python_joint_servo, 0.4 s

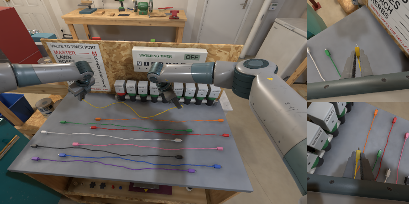R joints 88 8 -105 77 -106 99 -35, 686 -96 118, 13 -48 -87, -96 -26 0, 13. L joints 91 47 -110 86 62 -79 111, 717 477 111, 22 46 -86, 90 -43 0, 12. Torso joints 802. Base. Head 4 44. Camera 140 8 670, 71 5 -70, 7 -100 0
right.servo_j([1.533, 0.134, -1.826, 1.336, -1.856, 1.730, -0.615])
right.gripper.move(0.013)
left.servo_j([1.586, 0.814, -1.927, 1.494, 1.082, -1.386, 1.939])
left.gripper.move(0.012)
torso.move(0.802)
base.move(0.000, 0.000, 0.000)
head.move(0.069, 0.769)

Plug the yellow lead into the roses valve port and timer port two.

right.servo_j([1.618, 0.201, -1.826, 1.582, -1.890, 1.699, -0.764])
right.gripper.move(0.000)
left.servo_j([1.624, 0.772, -1.923, 1.767, 1.030, -1.409, 1.924])
left.gripper.move(0.000)
head.move(0.068, 0.769)
